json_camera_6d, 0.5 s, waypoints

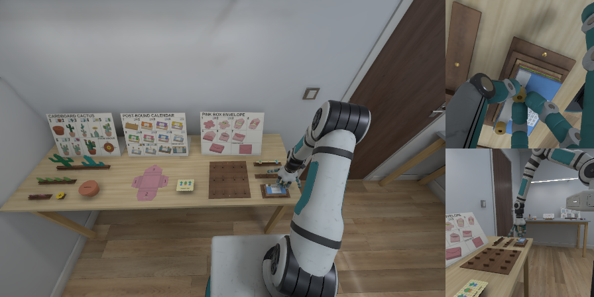R 351 204 991, 0 66 75, -52 64 -56, 12, tips 0 -13 146, 92 -30 144, 8 11 146, -9 12 146, -99 -32 141. Base. Camera 936, 0 -66 -75
{"arm": {"position": [0.351, 0.204, 0.991], "rotation": [0.852, 0.394, -0.346, -0.524, 0.643, -0.558], "gripper": 0.012, "thumb": [0.000, -0.013, 0.146], "index": [0.092, -0.030, 0.144], "middle": [0.008, 0.011, 0.146], "ring": [-0.009, 0.012, 0.146], "little": [-0.099, -0.032, 0.141]}, "base": [0.000, 0.000, 0.000]}

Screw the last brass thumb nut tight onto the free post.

{"arm": {"position": [0.351, 0.205, 0.994], "rotation": [0.852, 0.394, -0.346, -0.524, 0.643, -0.558], "gripper": 0.000, "thumb": [0.000, -0.007, 0.143], "index": [0.092, -0.030, 0.144], "middle": [0.005, 0.007, 0.143], "ring": [-0.006, 0.008, 0.143], "little": [-0.100, -0.032, 0.140]}, "base": [0.000, 0.000, 0.000]}
